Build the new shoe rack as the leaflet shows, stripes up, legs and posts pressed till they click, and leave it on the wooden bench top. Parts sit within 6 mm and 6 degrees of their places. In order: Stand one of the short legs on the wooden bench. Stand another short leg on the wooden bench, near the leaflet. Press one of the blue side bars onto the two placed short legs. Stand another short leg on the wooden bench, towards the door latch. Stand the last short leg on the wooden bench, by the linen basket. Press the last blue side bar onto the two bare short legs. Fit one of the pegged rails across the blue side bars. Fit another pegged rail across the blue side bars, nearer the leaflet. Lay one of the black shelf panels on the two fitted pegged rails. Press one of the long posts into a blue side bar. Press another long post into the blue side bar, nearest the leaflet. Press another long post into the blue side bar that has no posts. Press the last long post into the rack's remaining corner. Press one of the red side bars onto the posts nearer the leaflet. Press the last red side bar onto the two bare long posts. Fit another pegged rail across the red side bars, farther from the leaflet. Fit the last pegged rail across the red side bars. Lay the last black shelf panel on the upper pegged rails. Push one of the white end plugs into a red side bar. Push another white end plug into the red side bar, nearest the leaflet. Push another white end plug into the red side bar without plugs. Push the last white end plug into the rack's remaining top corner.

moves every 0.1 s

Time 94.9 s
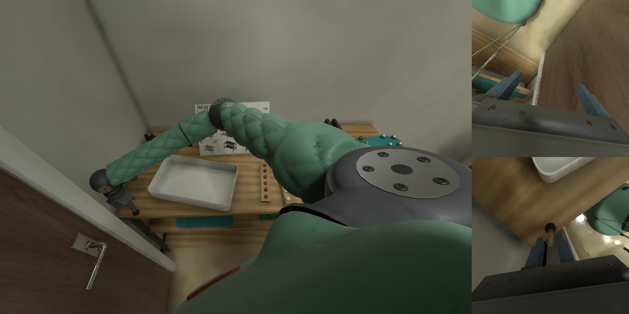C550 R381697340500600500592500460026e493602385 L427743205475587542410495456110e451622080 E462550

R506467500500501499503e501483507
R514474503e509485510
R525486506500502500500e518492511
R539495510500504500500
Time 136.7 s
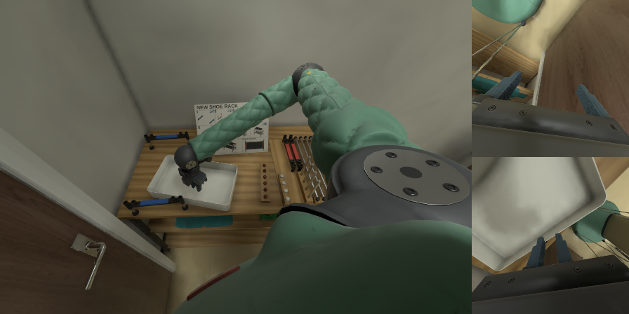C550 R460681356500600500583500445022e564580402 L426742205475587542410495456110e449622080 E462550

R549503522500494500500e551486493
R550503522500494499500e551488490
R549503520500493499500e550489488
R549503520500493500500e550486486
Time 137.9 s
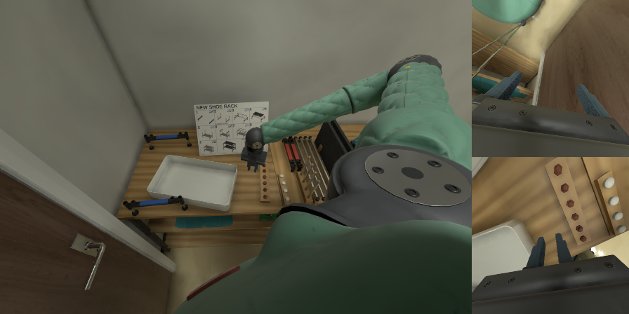C550 R524686385500600500596500471022e628565378 L425743205475587542410495456110e448622080 E462550

R549502520500493500500
R548502520501494500500
R549502521501494499500
R548502521500494499500
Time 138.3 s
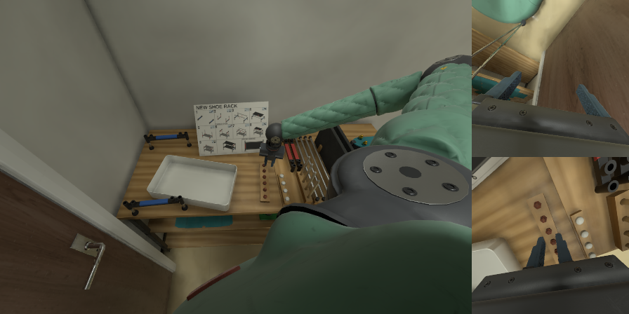C550 R545688394500600500598500481022e642560365 L425743205475587542410495456110e447622080 E462550

R547502520500494500500
R547502520500494500500
R548502520500494500500
R548503520501494500500e517495478
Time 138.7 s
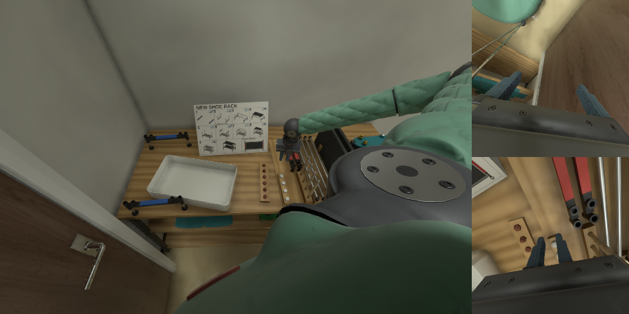C550 R566689404499600500600500490022e650556355 L425742205475587542410495456110e447622080 E462550

R548503520501494499500e515497480
R548503520500494500500e511498482
R546505520500494500500
R544509519501494500500
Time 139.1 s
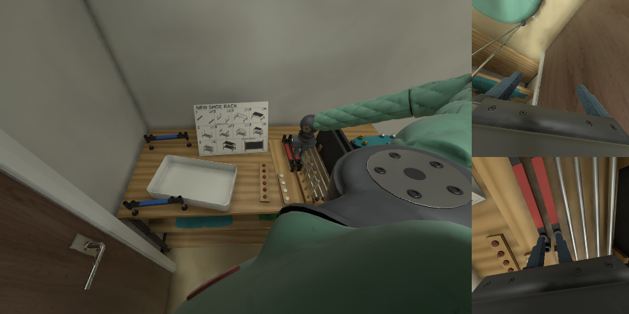C550 R587692413499600500600501500022e656555348 L424743205475587542410495456110e447622080 E462550

R539512516501495499500
R526512512500496499500
R514512506
R505507502
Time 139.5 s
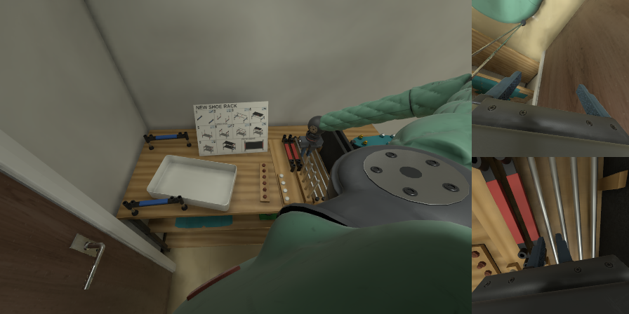C550 R598698418500600500600500504022e655555349 L424742205475587542410495456110e447622080 E462550

R501501500501500500500
hold
hold
hold
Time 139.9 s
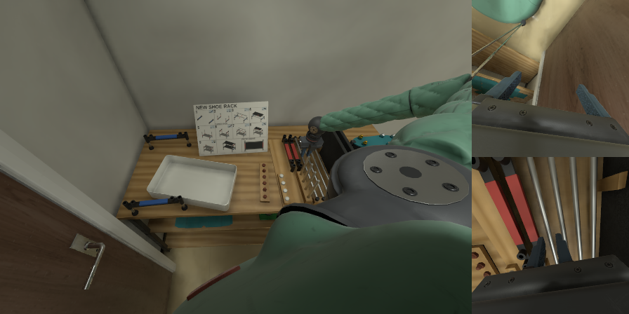C550 R598698418500600500600500504022e655555349 L424742205475587542410495456110e447622080 E462550

hold
R498498498
hold
hold
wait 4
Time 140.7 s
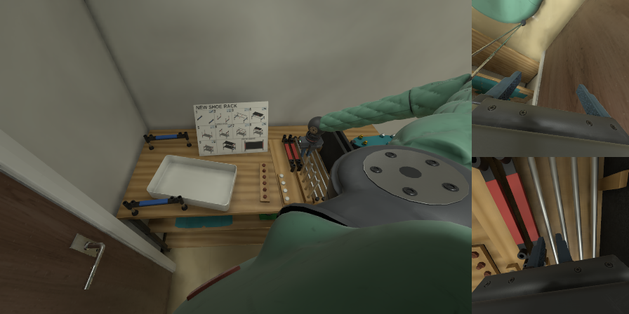C550 R597698417500600500600500504022e655555349 L424742205475587542410495456110e447622080 E462550

R499505500
R498512500
R498516500
R499516500
